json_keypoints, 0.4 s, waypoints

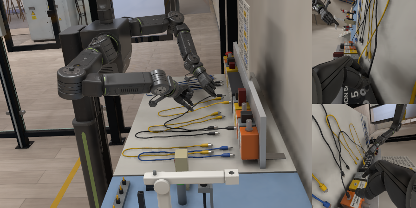R 420 -330 171, 64 2 -76, 0 100 3, 20, tips 13 17 105, 13 62 106, 5 37 62, -8 34 55, -18 32 50. L 521 53 65, 64 -2 -77, 0 100 -3, 0, tips 15 -31 105, 17 -45 106, 5 -38 53, -9 -36 47, -18 -35 43. Base. Camera 476 -1630 721, -13 92 -38, 99 10 -10
{"right": {"points": [342.2, -332.5, 262.8, 419.4, -349.6, 170.4, 419.6, -309.9, 171.7], "thumb": [12.7, 16.9, 104.6], "index": [12.9, 61.6, 105.5], "middle": [5.5, 36.8, 62.2], "ring": [-8.1, 33.9, 55.4], "little": [-18.3, 32.5, 50.3]}, "left": {"points": [443.5, 54.8, 156.9, 520.7, 62.5, 64.8, 520.7, 42.5, 65.4], "thumb": [14.8, -31.0, 104.8], "index": [17.3, -44.7, 106.1], "middle": [5.2, -37.8, 53.0], "ring": [-8.8, -35.7, 46.9], "little": [-18.4, -35.2, 42.9]}, "base": [0.0, 0.0, 0.000]}

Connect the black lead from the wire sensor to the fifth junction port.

{"right": {"points": [342.2, -333.0, 262.9, 419.3, -349.8, 170.3, 419.2, -309.8, 171.6], "thumb": [12.4, 16.3, 104.2], "index": [12.9, 61.9, 105.7], "middle": [5.5, 36.9, 62.4], "little": [-18.2, 32.4, 50.3]}, "left": {"points": [447.7, 53.0, 156.9, 525.0, 60.4, 64.9, 525.1, 40.4, 65.5], "thumb": [14.5, -45.8, 99.7], "index": [15.8, -31.0, 99.9], "middle": [5.2, -37.8, 52.9], "ring": [-9.0, -35.9, 46.6], "little": [-18.0, -34.5, 43.0]}, "base": [0.2, 0.3, 0.000]}
